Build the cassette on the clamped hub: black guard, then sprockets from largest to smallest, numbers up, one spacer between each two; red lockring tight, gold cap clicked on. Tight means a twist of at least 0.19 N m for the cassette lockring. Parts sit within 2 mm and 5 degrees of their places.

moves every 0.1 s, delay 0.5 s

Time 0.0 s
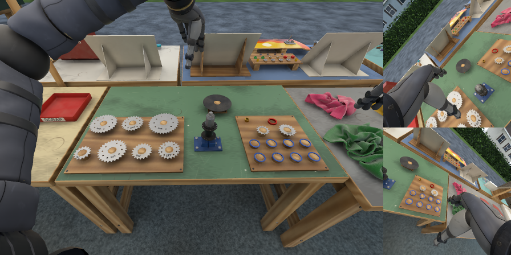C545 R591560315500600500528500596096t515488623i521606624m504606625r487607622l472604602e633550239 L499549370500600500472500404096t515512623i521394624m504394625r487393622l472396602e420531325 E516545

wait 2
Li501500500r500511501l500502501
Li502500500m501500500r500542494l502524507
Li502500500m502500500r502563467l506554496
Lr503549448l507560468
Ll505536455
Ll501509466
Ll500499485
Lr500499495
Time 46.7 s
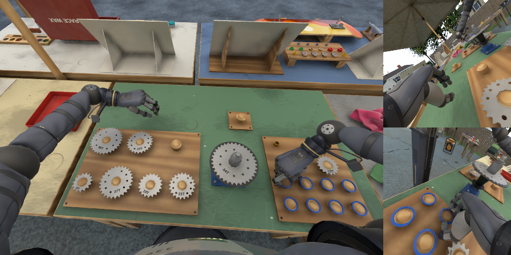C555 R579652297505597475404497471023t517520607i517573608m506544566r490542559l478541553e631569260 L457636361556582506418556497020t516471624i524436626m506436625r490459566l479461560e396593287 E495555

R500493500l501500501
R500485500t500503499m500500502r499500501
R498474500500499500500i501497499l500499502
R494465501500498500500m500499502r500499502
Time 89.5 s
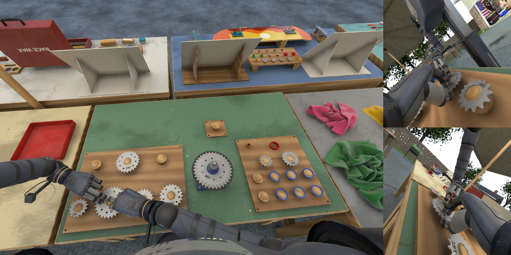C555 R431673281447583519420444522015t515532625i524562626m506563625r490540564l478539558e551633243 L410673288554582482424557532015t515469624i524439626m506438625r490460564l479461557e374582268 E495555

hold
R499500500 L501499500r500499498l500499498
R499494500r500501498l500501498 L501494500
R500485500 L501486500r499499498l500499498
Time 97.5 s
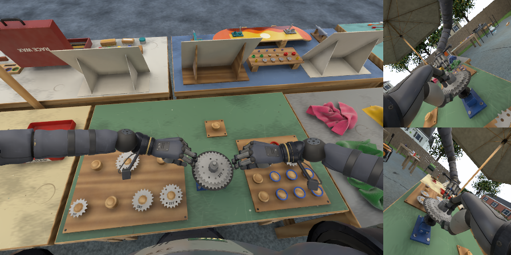C555 R540641307444582502417443501020t516529624i523564625m506564625r490541564l479539557e630578256 L493641310556582496418557508020t515471624i524436626m506436626r490459564l478460558e385576287 E495555

Rt499493502i500510503m499494496
Rt499479503i497524503m499483481
Rt500469500i496531500m500480464
Rt500469497i495529496m499487461
Rt500479496i497518496m501496475
Ri496508497m501501486
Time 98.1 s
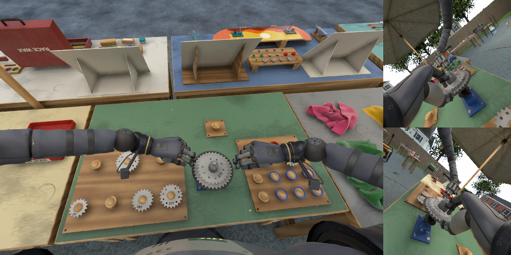C555 R540641307444583502417444501021t515529624i523565625m506564624r490540566l478539559e630577256 L493641310556583496418556508020t515471624i524436626m506436626r490460566l478461559e385576287 E495555

hold
hold
hold
hold
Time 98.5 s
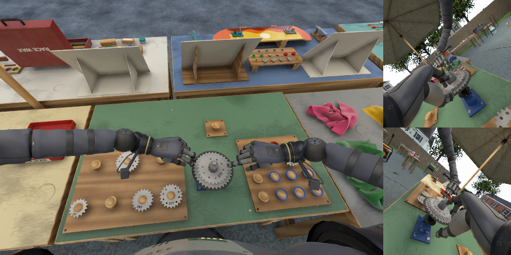C555 R540641307443582502418443501063t515494625i519601625m505542583r490540566l478539559e630577256 L493641310556583496418556508020t515471624i524436626m506436626r490460566l478461559e385576287 E495555

hold
R501500500t500502501i499499500 L498500500t500501500i500499500m500499500
R505500500500497498500t500514501i499491500 L491502502500498502500t500509500i500491500m500491500
R510500501500494496500t501516500i500489500 L482505504499496505500t500518500i500483500m500482500
R516502502500491494500i500491498 L472507506498493508500t500524500i500477500m500477500
R520504502500489492500t500508494i500489488 L464509508498491510500t500524500i500477500m500476500
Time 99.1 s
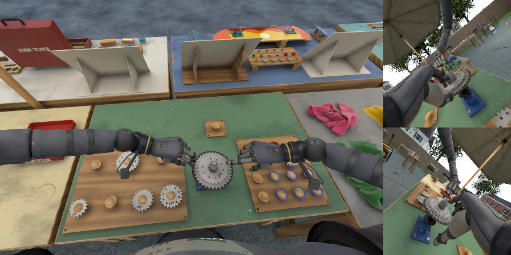C555 R540641307443582502418443501070t515488623i516602625m506543574r490540566l478539559e630577256 L493641310556583496418556508020t515471624i524436626m506436626r490460566l478461559e385576287 E495555

R522507502499488490500t501510487i501488482 L459511510498490511500t500517500i500484500
R523510502499487489500t501510489i501494493e497500513 L457512510497489512500i500492499
R522512502499486490500t499505497i500499501m500500499r500500499l500500499 L457512510497489512500
R521512503499486490500t499502494i500500496m500500501r500501500l501500500 L457511511498489512500
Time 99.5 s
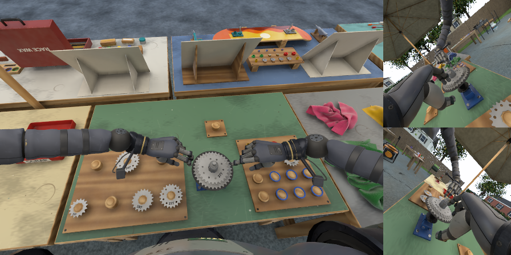C555 R544642308448585497415448493048t515504624i515590625m506543574r490540566l478539559e630577258 L485643312550586498414551502054t515488624i524418626m506418626r490460566l478461559e382572285 E495555

R521513502500487489500t499501497i500499497m501500500 L457511512498489512500
R520514502500487489500t500500495i500501496m500500501r500500501l500500501 L457512511497489512500
R520515502499486490500t500499500i500499500m500500499 L457512510497490512500
R520515502499486490500t500503499i500496498m500500498r500500498l500500498 L458512511498490512500
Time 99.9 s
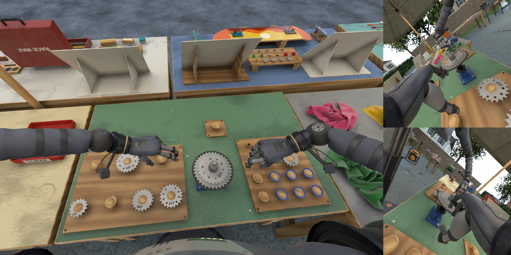C555 R556647308465593487411463474032t515515613i516579614m506543574r490540565l478539559e628577263 L464649317533595502407532483087t515505624i524402625m507402626r490460566l478461559e375563280 E495555

R520515502500487490500t500500499i500500498m500501500r499500500l500499500 L462511510498490511500
R519515501500487490500m500500501 L467511509498492510500
R519514501499487489500r500500501l500500501 L475512507499495507500
R519514501499487489500 L483513504499497503500
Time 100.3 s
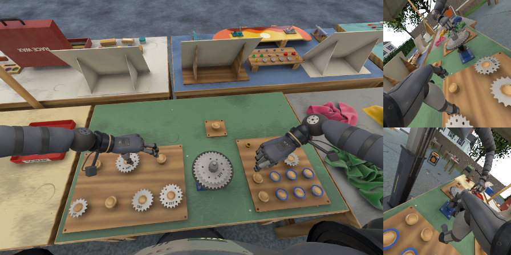C555 R566653309483597481413476456030t515515609i516578609m506543574r490540566l479539560e625580268 L443655322515599502407515467087t515505624i524402625m507402626r490460566l478461559e373555278 E495555

R517513501500488491500 L490512502
R515513501500489492500 L496510501
R513514501500493494500
R510516500500496497500
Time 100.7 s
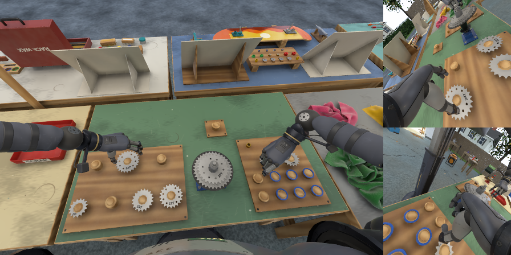C555 R575659310500598478420487441030t515516607i516578607m506544574r490540566l478539560e621583274 L431659325503600501410503457087t515505624i524402625m507402626r490460566l478461559e373551279 E495555

R507514500 L501500500
R503511500
R500506499
hold
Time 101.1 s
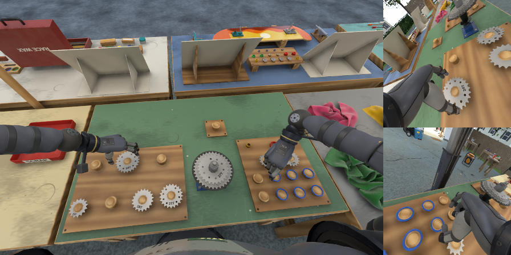C555 R583666310516597479430496429030t515516607i516579607m506544574r490540566l478539560e619586277 L428663325502600500410502456087t515505624i524402625m507402626r490460566l478461559e373554278 E495555

hold
hold
R500505501
R500511501
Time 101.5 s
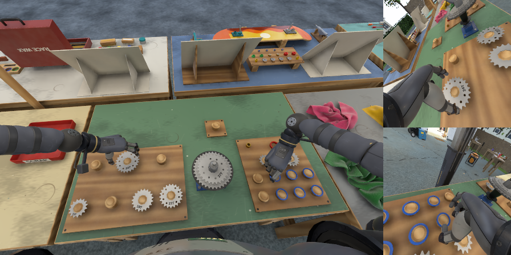C555 R584670310516597480430496428030t515516607i516579607m506544574r490540566l478539560e617588278 L428663325502600501410502456087t515505624i524402625m507402626r490460566l478461559e373554279 E495555

R500514500
R500514500
R500511500e496501504
R500507500e497500504
R500503501
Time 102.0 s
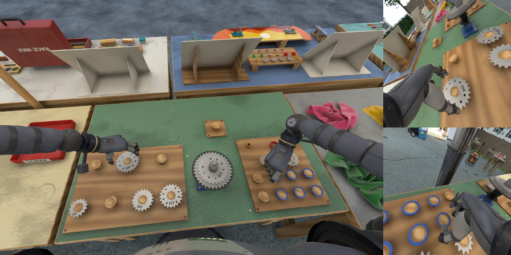C555 R584672310516597480430497428030t515516607i516579607m506544574r490540566l478539560e616589278 L428663326502600501410502456087t515505624i524402625m507402626r490460566l478461559e373554279 E495555

hold
hold
Rt501502499i501496500
Rt501504499i501495500
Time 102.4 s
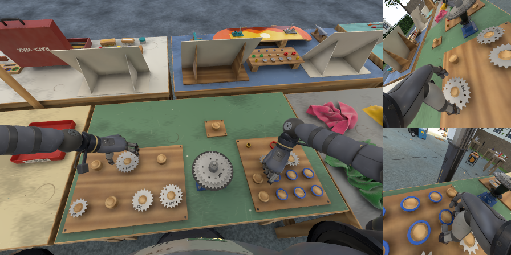C555 R584678310516597480430497428030t515516607i516579607m506544574r490540566l478539560e614591280 L428664325502600501410502456087t515505624i524402625m507402626r490460566l478461559e373555279 E495555

hold
Rt500505500i500496500
Rt501504500
Rt500500499i500498500
Rt500502499i501496499m500500498r500500498l501500498
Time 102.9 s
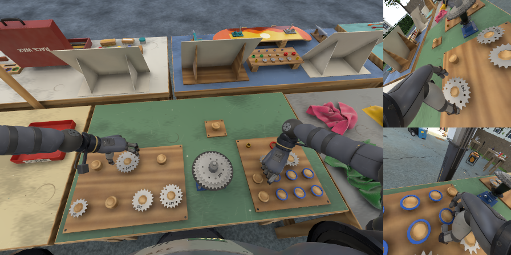C555 R584678310516597480430497428027t516518607i517575607m506544574r490540566l478539560e614591280 L428664325502600501410502456087t515505624i524402625m507402626r490460566l478461559e373555279 E495555

Rm500500497r500500497
Rt500504500m500500497r500500497l501500497
Rt500504499i501495498m500500497r500500497
R500500500t500505499i501494498m500500497l500500498
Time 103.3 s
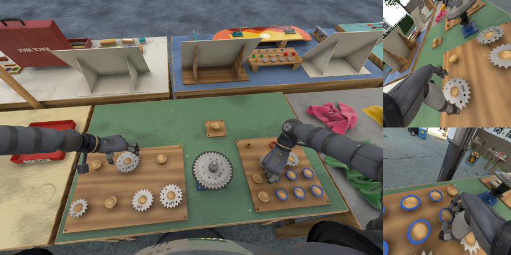C555 R584678310516597480430497428024t517520607i516574608m506544574r490540566l478539560e614591280 L428664326502600501410502456087t515505624i524402625m507402626r490460566l478461559e373555279 E495555

Rt500506499m500500497r500501498l500501498
R500499500i501493498m500500497r500501498
R500498500t500508498i501491497m500500497r500501498l500501498
hold
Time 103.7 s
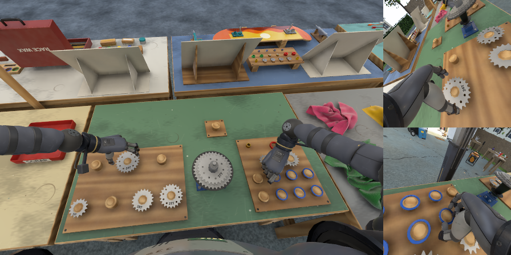C555 R584678311516597480430497428024t517520606i517573608m506544571r490540563l479539557e614591280 L428664326502600501410502456087t515505624i524402625m507402626r490460566l478461559e373555279 E495555

Rt500510497i501490497m500501498r500501498l500501498
hold
Rt500511497i501489496m500501498r500501498l500501498
hold
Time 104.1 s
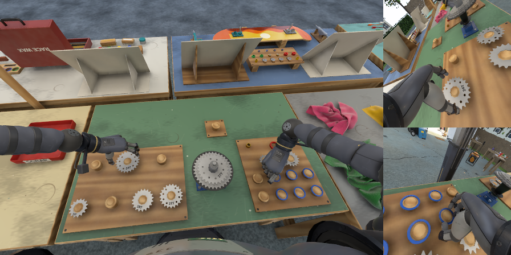C555 R584677311516597480430497428024t517520607i517573608m506544567r490541560l479540554e614591280 L428664325502600501410502456087t515505624i524402625m507402626r490460566l478461559e373555279 E495555

R500498500t500509498i502490497r499501498
R500493500t500508498i501491497m500500499
R499486500t500507498i501492497
R496476500i501493498
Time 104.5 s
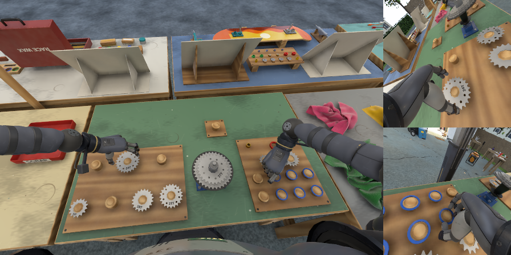C555 R584677311516597480430497428024t517520607i516573608m506545564r490542558l478541552e614591280 L428664325502600501410502456087t515505624i524402625m507402626r490460566l478461559e373555279 E495555

R491469499t500506498
R478469499i501494498
R466471499
R460473499 L499500500
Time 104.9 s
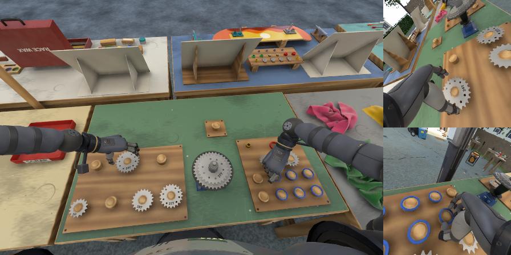C555 R584674311516597480430497428024t517520607i516573608m506545563r490543556l478542551e615589279 L428664325502600501410502456087t515505624i524402625m507402626r490460566l478461559e373555279 E495555

R458474499t499505499
R458474499
R459474498
R459474499e488501516
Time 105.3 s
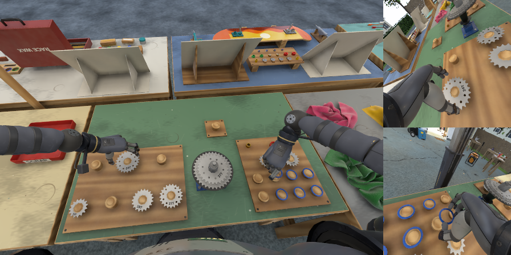C555 R574661310516597480430497428024t517520607i516573608m506545563r490543556l478542551e617586279 L428664326502600501410502456087t515505624i524402625m507402626r490460566l478461559e373555279 E495555

R458474499e486501518
R458475499500501500500
R459477498
R461480499
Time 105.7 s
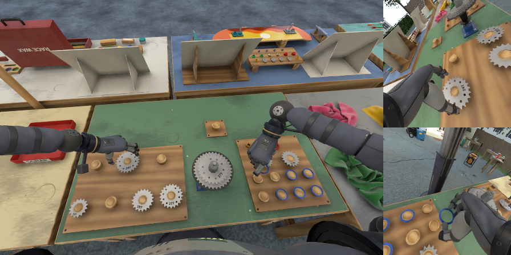C555 R556649310516597480430497428024t516520607i516573608m506545563r490543556l478542551e614587284 L428664325502600501410502456087t515505624i524402625m507402626r490460566l478461559e373555278 E495555

R463484499
R467490499
R472496499
R478502499
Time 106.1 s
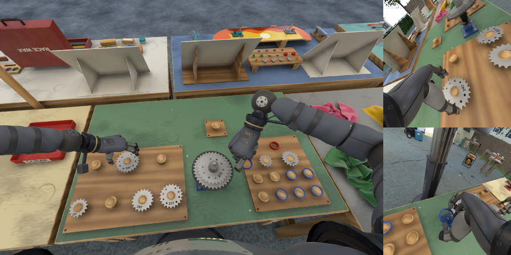C555 R540639309517597480430497429024t516520607i516573608m506545563r490543556l478542551e606588292 L428664325502600501410502456087t515505624i524402625m507402626r490460566l478461559e373554278 E495555

R484507499
R490511499
R494514500
R497513500
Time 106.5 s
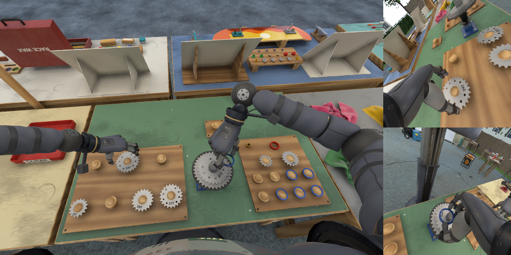C555 R522633309517597480430497429024t516520607i516573608m506545563r490543556l478542551e596591299 L428664325502600501410502456087t515505624i524402625m507402626r490460566l478461559e373554278 E495555

R499511500
hold
hold
R500500500
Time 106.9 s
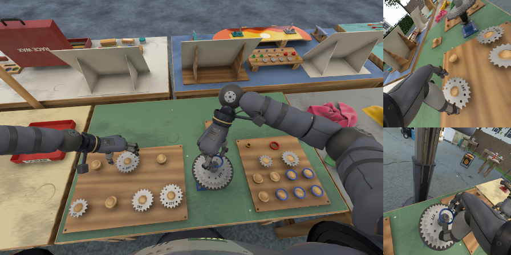C555 R517637308516597480430497429024t516520607i516573608m506545563r490543556l478542551e592593300 L428664325502600501410502456087t515505624i524402625m507402626r490460566l478461559e373554278 E495555

hold
hold
R500501499
R500502499
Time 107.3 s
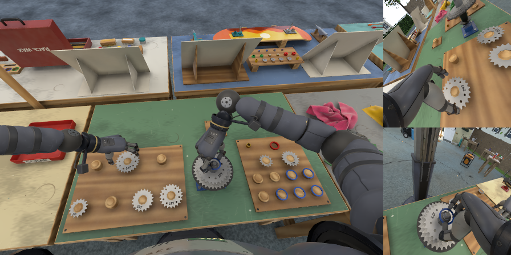C555 R517640308516597480430497429024t516520607i516573608m506545563r490543556l478542551e591595300 L428664325502600501410502456087t515505624i524402625m507402626r490460566l478461559e373554279 E495555

R500504499
R500505500
R500505500
R500505500 L500501500
R500504500 L500505500
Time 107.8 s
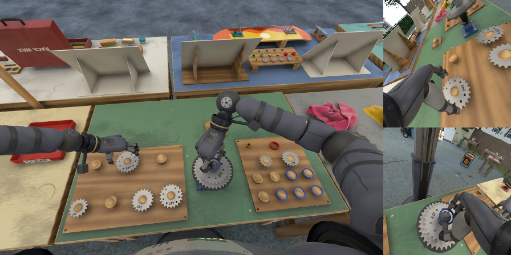C555 R517641308516597480430497429024t516520607i516573608m506545563r490543556l478542551e591595299 L428664325502600501410502456087t515505624i524402625m507402626r490460566l478461559e373554278 E495555

R500503500 L500510500501500501500
R500503499 L500513500
R500502499 L500514500
R500502500 L500511500
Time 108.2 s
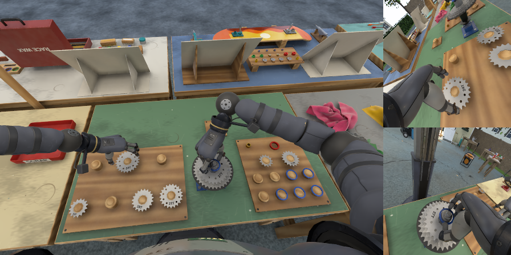C555 R517643308516597480430497429024t516520607i516573608m506545563r490543556l478542551e591596299 L428664325502600501410502456087t515505624i524402625m507402626r490460566l478461559e373555278 E495555

R500502500 L500507500
L500503500
R500500500 Lt500499500
hold
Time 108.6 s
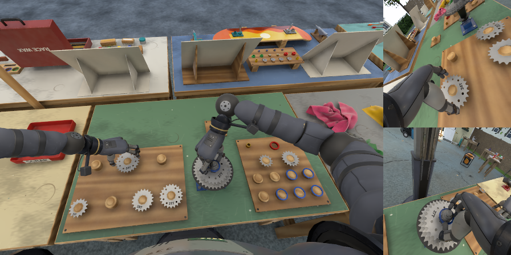C555 R517644308516597480430497429024t516520607i516573608m506545563r490543556l478542551e591596299 L428670326501600501410502456087t515505624i524402625m507402626r490460566l478461559e374559279 E495555

L500501500
Rt500504499i501496499 Li500506500m500503499
Rt500501500i500499500 Lm500510499
Rt500499500i500501500 Lt500499500i500506500m500505500
Rt499498500i500502500 Li500506500m500501500
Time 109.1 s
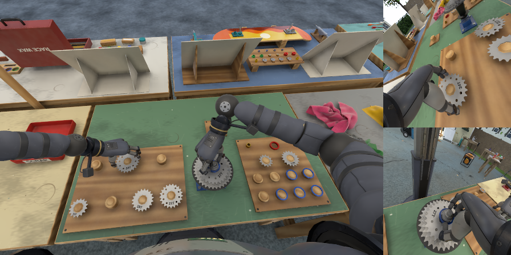C555 R517645308516597480430497429024t516520607i516573608m506545563r490543556l478542551e591596299 L428671326501600501410502456088t515505624i524402625m506402626r490460566l478461559e374561279 E495555

Rt499496500i499504500 Lt500491502i499504501m500503501r500500499
Rt500496500i499505499m500499505r500499502l501498502 Lt500489502m500504501r500499498l501499498
Rm500499506r500498506l500499503 Li499504500m500505500r500500497
Rt501499500m500500506r500499505l500498506 Lt501489501i500505500m500506500r500500497l501500497
Rm500500506 Lt501489501r500500497l500500498
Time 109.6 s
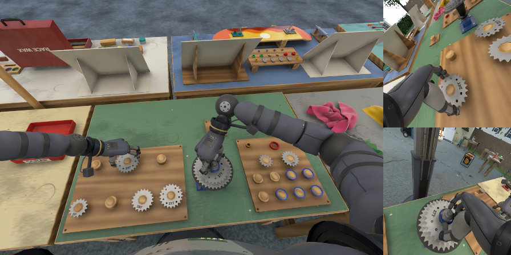C555 R516645308516597480430497429026t516519607i517574608m506545563r490543556l478542551e590596299 L428671326502600502410502456084t515506624i524409625m506406625r490460566l478461559e374561279 E495555

Rm500500505r500500502l500500503 Lt501490501i500505501m500506500l500500498
R499499500r500500502l501500502 Lt501490501r500499498l500499498
R499493500m500500502r500500502e502494503
R500485500r500500502 L499502499t501488501i499506500m500507500r500499498l500499498
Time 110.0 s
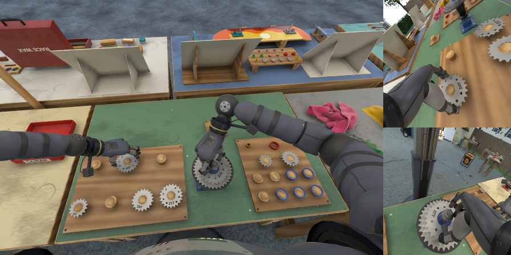C555 R516645308516597480430497429031t516515607i516579607m506544569r490541561l478540555e590596299 L428670326501600502410502456077t515501625i524410625m506407625r490460563l479460557e374561279 E495555

R500477501l500500501 Lt501487501i499507500m500508500r500499497l500499498
R500473500 L499501499t501486501
R500475500r500499501 L499501499t501485500i499508500m500509499r499499498l500499498
R500481500
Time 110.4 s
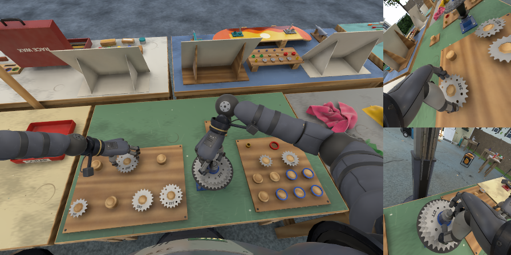C555 R516644308516597480430497429031t516515607i516579607m506544574r490541564l479539559e591595299 L428670326501600501410502456075t515499625i524411626m506407625r490459560l479460555e374561279 E495555

R500490500
R500497500
Lr500499499
hold
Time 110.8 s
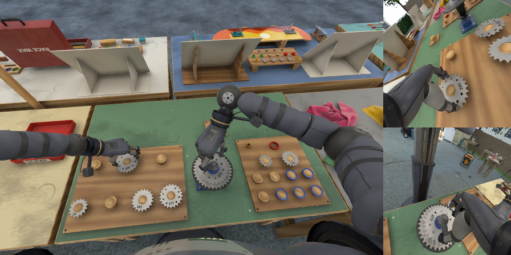C555 R516633308516597480430497429031t516515607i516579607m506544574r490541565l478539559e592592301 L428670326501600501410502456074t515499625i524411626m506407626r490458558l478458552e374560279 E495555

R501500500 L499499499
R509500498 L499493499
R519501495500501500500 L501486499500501500500
R530504492500502500500 L509477499
R539508490500503500500 L519471496500502500500
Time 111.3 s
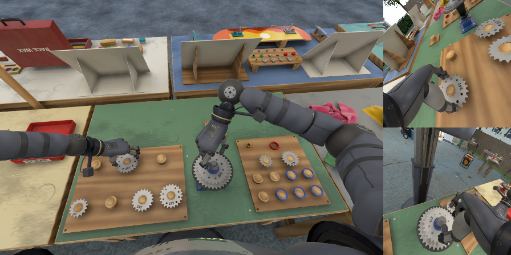C555 R517630308516597480430497429031t516515607i516579607m506544574r490540566l478539559e592591302 L428671326501600501410502456075t515499625i524411626m506408625r490457556l478458551e374561279 E495555

R543513490500503500500 L531472494500503500500
R542517491500503500500 L539478493500503500500e513482516
R530515493e522492480 L532485494499503500500e511489513
R518510496500501500500 L520490496e507492508
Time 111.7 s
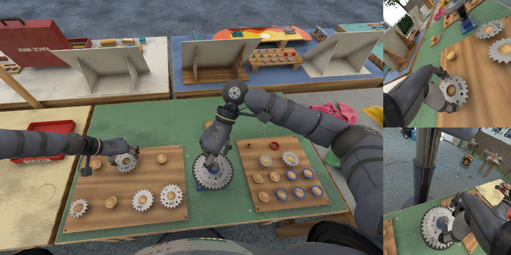C555 R523631307516597480429497430031t516515607i516579607m506544574r490540566l478539559e600590297 L429666325502600501410502457075t515499625i524411626m506408625r490457556l478458551e374555279 E495555

R512508497500501500500 L514493497500501500500e507496507
R511509497 L514494497500501500500e506498506
R513508497500501500500 L515493497500501500500e506497506
R515508497 L516492497500501500500e507494507
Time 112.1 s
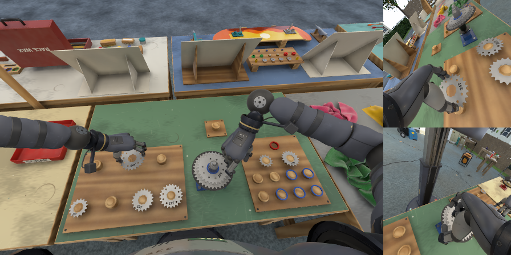C555 R541637302515597479426497433031t516515607i516579607m506544574r490540566l478539559e612586286 L443655323501600501408502461075t515499625i524411626m506408625r490457556l478458551e378546285 E495555

R516509496500501500500e503497495 L518492496e507495507
R516510496e508497490 L520492494499502499500e494515495
R516511496500502500500e508496489 L520492495500502500500e480537481
R516510495 L517492496e481543478
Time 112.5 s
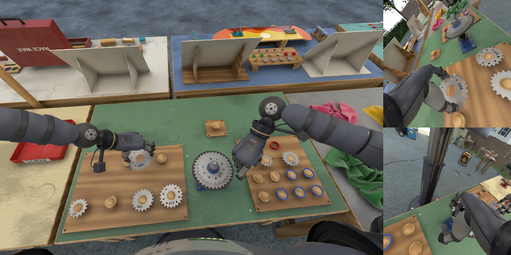C555 R546640301514597479425497434031t516515607i516579607m506544574r490540566l478539559e617585282 L449652321501600501407502463075t515499625i524411626m506408625r490457556l478458551e382544288 E495555

R517511495500501500500 L518490496501501500500e489544481
R521514495500502500500 L524488495500502500500e495548483
R525516495 L527487496500502500500e502551485
R526516494500502500500 L530486495501502500500e509552488
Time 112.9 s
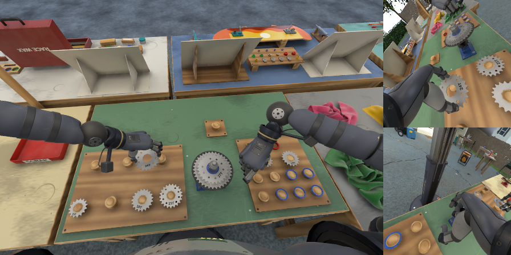C555 R553645300514597479424497435031t516515607i516579607m506544574r490540566l478539559e619583277 L457649319502600500406502465075t515499625i524411626m506408625r490457556l478458551e378551286 E495555

R530519493500503500500 L534484494501503500500e520557492
R533521492500503500500 L539482493500503499500e531560495
R533521492 L542481492500503499500e542558498
R531521493500502500500 L545480492500503500500e551553501
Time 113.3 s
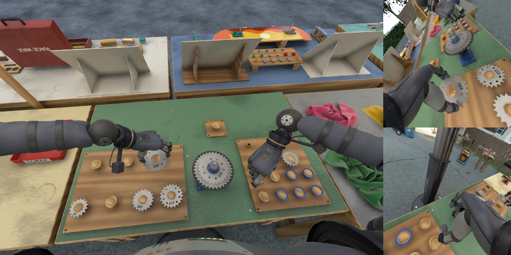C555 R562651298513597478422497437031t516515607i516579607m506544574r490540566l478539559e624581272 L467644318501600500406501467075t515499625i524411626m506408625r490457556l478458551e377572278 E495555

R525520494 L546482492500503500500e555544504
R517518496 L544486491501503500500e555534504
R509515498 L540491492501503501500e552527502
R503511499500500499500 L535495493e548522498
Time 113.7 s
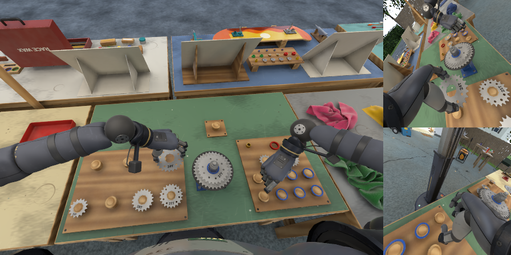C555 R577660294512597478420496440031t516515607i516579607m506544574r490540566l478539559e627578267 L485636314501600500404501472075t515499625i524411626m506408625r490457556l478458551e390597276 E495555

R500506499 L529500494500502500500e539517494
R499502500 L523504495e528511495
L517507496
L511510497
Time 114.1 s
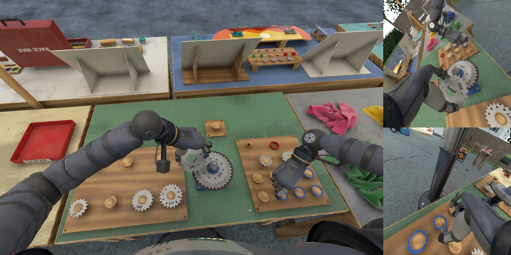C555 R585669292512597477419496442031t516515607i516579607m506544574r490540566l478539559e627579265 L504630311501600501403501476075t515499625i524411626m506408625r490457556l478458551e413613277 E495555

L506511498
L502510499
L500506500
hold
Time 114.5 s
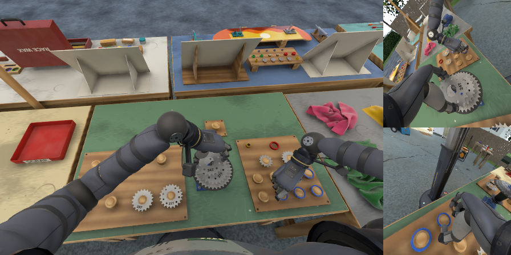C555 R586670292513596477419497442031t516515607i516579607m506544574r490540566l478539559e626580265 L515632309501600500402501478075t515499625i524411626m506408625r490457556l478458551e427619276 E495555

hold
R500505500 L500501501
R500511500 L500502501
R500514500 L500503501
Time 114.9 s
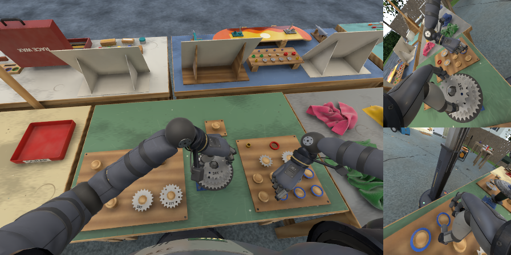C555 R586670292513596477419497442031t516515607i516579607m506544574r490540566l478539559e626580265 L517636308501600501402501478075t515499625i524411626m506408625r490457556l478458551e428620274 E495555

R501514500 L500503500
R500511500 L500503500
R500507500t500504499i500495500 L500504500
Rt501505499 L500504500
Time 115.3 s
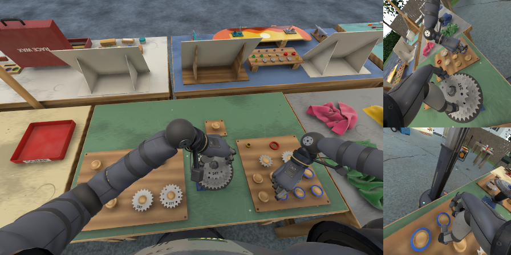C555 R586672292513597477419497442031t516515607i516579607m506544574r490540566l478539559e626581266 L517636309501600501402501478075t515499625i524411626m506408625r490457556l478458551e427620274 E495555

R500501499t501505499i501495500 L500503499
Rt500504500i500496500 L500503499
Rt499501500i500498500 L499504500
R500500500t500503499i501496499m500500498r500500499l501500499 L500506500
